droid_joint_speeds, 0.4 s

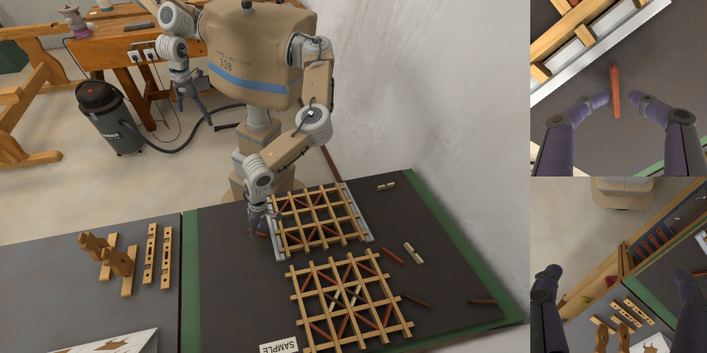R joints 131 -7 -110 89 -65 41 98, 345 -23 339, 0 0 -100, 0 100 0, 126, tips 0 -74 146, 0 74 147. L joints 80 32 -103 63 -64 -6 -44, 493 340 66, 14 3 -99, 96 23 14, 22, tips 0 19 146, 0 -19 146. Torso joints 580. Base. Camera 777 601 881, -49 -37 -79, -56 83 -4

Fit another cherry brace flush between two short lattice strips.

[0.00, 0.00, 0.00, 0.00, 0.00, 0.00, 0.00, 0.00, 0.000, 0.000, 0.000, 0.000, 0.000, 0.000, -0.13, -0.07, -0.03, -0.17, 0.14, 0.01, -0.07, 0.90, 0.000, -0.013, 0.000, 0.000, 0.011, 0.000, 0.000, 0.000, 0.000, 0.000]
